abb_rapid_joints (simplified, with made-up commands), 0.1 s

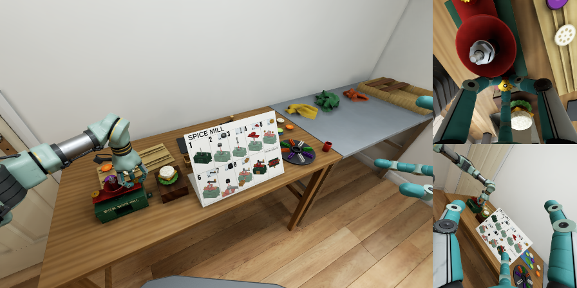R joints 20 45 39 125 -91 101 -143, 361 -290 462, 44 90 -7, 90 -43 9, 142, tips 0 -82 147, 71 41 147, -71 41 147. L joints 71 49 -75 84 -139 110 39, 539 351 117, -2 3 -100, 75 66 0, 18, tips 0 16 145, 13 -8 145, -18 -8 146. Torso joints 471. Base. Camera 111 6 667, 77 6 -63, 7 -100 0
T_ROB_R: MoveAbsJ [20.2,44.5,39.4,125.3,-90.7,100.8,-142.9], v10, fine, tool0;
T_ROB_R: g_MoveTo 142.1;
T_ROB_R: Set_thumb [0.0,-81.8,146.7];
T_ROB_R: Set_index [70.7,40.8,146.7];
T_ROB_R: Set_middle [-70.7,40.8,146.7];
T_ROB_L: MoveAbsJ [70.8,48.8,-75.2,83.5,-138.7,109.9,38.8], v10, fine, tool0;
T_ROB_L: g_MoveTo 18.0;
T_ROB_L: Set_thumb [0.0,16.3,145.0];
T_ROB_L: Set_index [12.6,-7.5,145.4];
T_ROB_L: Set_middle [-18.3,-8.0,145.8];
Set_torso [470.9];
Set_base [0.0,0.0,0.0];

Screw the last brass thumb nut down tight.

T_ROB_L: MoveAbsJ [70.9,48.7,-75.3,83.4,-138.7,109.9,38.4], v10, fine, tool0;
T_ROB_L: g_MoveTo 21.0;
T_ROB_L: Set_thumb [-1.0,-10.4,128.0];
T_ROB_L: Set_index [-16.7,13.6,120.3];
T_ROB_L: Set_middle [22.3,4.6,115.8];
